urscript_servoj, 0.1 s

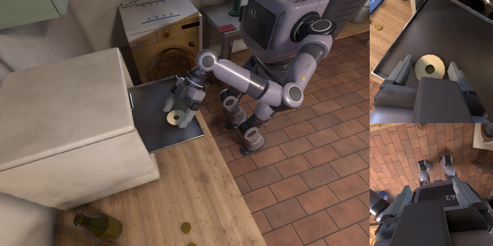R joints 148 4 -96 81 -33 98 -102, 278 22 388, 0 0 -100, 0 -100 0, 94. L joints 71 38 -48 82 -144 89 -134, 645 340 192, 64 23 -74, 34 -94 0, 82. Torso joints 328. Camera 700 730 681, -13 -58 -81, -95 31 -7
servoj([2.5831, 0.0718, -1.6715, 1.4154, -0.5689, 1.7091, -1.7771]) # right
rq_move(0) # right
servoj([1.2414, 0.6571, -0.8301, 1.4341, -2.5154, 1.5452, -2.3379]) # left
rq_move(32) # left
set_torso([0.328])

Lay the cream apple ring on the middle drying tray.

servoj([2.5835, 0.0723, -1.6713, 1.4163, -0.5687, 1.7088, -1.7767]) # right
servoj([1.2632, 0.6528, -0.8287, 1.4268, -2.5060, 1.5620, -2.3455]) # left
